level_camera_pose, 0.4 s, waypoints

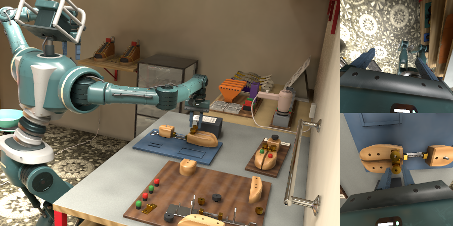R 165 637 1716, 0 100 0, -98 0 18, 30. L -473 412 2006, 0 100 0, 70 0 -72, 110. Base. Camera 728, 2 32 95, 100 -7 0
R541659679500600500402500518030 L382603752500600500570500428110 B500500500

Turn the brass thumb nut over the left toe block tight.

R541658679500600500406500466030
